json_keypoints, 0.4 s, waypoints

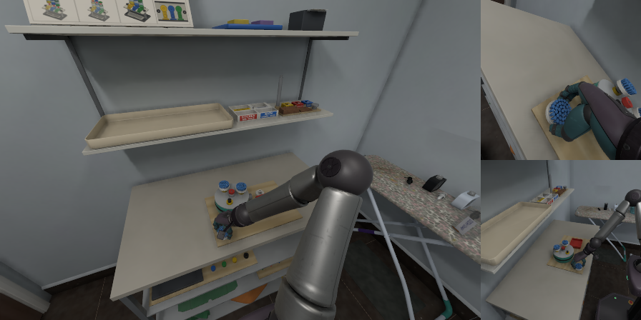R 476 33 33, -1 1 -100, 88 48 -1, 49, tips 15 15 124, 24 79 125, 5 79 125, -10 43 56, -22 42 51. Base. Camera 25 122 741, 77 -29 -57, -35 -94 0
{"arm": {"points": [477.6, 31.9, 153.4, 445.9, 16.3, 33.7, 506.3, 49.0, 33.1], "thumb": [15.2, 15.0, 124.5], "index": [23.6, 78.9, 125.3], "middle": [5.4, 78.5, 125.1], "ring": [-10.0, 43.3, 55.5], "little": [-21.9, 41.7, 50.9]}, "base": [0.0, 0.0, 0.000]}

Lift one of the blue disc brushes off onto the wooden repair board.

{"arm": {"points": [477.5, 32.2, 150.9, 439.4, 13.0, 31.2, 512.8, 52.8, 30.6], "thumb": [15.2, 4.9, 124.0], "index": [23.7, 89.3, 125.3], "middle": [5.3, 88.4, 125.1], "ring": [-10.1, 42.4, 57.4], "little": [-21.7, 40.7, 52.9]}, "base": [-0.1, 0.0, 0.000]}
